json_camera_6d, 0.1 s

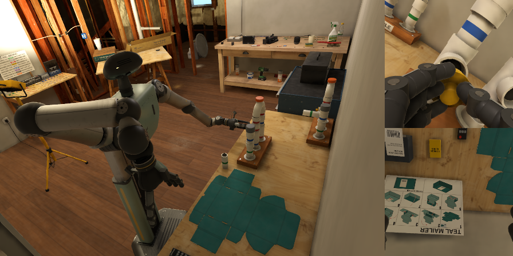R -85 223 696, 28 83 49, 37 -56 74, 126, tips 0 -75 145, 23 74 147, 0 74 147, -23 74 147. L 409 -15 1694, 85 19 -48, -50 5 -86, 12, tips 0 17 145, 23 -3 144, 0 -12 147, -23 -7 147. Base. Camera 1102, -13 -82 -55
{"right": {"position": [-0.085, 0.223, 0.696], "rotation": [-0.887, 0.025, 0.461, 0.369, -0.562, 0.740], "gripper": 0.126, "thumb": [0.000, -0.075, 0.145], "index": [0.023, 0.074, 0.147], "middle": [0.000, 0.074, 0.147], "ring": [-0.023, 0.074, 0.147]}, "left": {"position": [0.409, -0.015, 1.694], "rotation": [0.140, -0.981, -0.134, -0.500, 0.047, -0.865], "gripper": 0.012, "thumb": [0.000, 0.017, 0.145], "index": [0.023, -0.003, 0.144], "middle": [0.000, -0.012, 0.147], "ring": [-0.023, -0.007, 0.147]}, "base": [0.000, 0.000, 0.000]}

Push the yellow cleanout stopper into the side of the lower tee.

{"right": {"position": [-0.084, 0.223, 0.696], "rotation": [-0.887, 0.025, 0.461, 0.369, -0.562, 0.740], "gripper": 0.126, "thumb": [0.000, -0.075, 0.145], "index": [0.023, 0.074, 0.147], "middle": [0.000, 0.074, 0.147], "ring": [-0.023, 0.074, 0.147]}, "left": {"position": [0.411, -0.015, 1.693], "rotation": [0.141, -0.981, -0.134, -0.499, 0.047, -0.865], "gripper": 0.000, "thumb": [0.000, 0.010, 0.143], "index": [0.023, -0.003, 0.145], "middle": [0.000, -0.002, 0.143], "ring": [-0.023, -0.004, 0.145]}, "base": [0.000, 0.000, 0.000]}
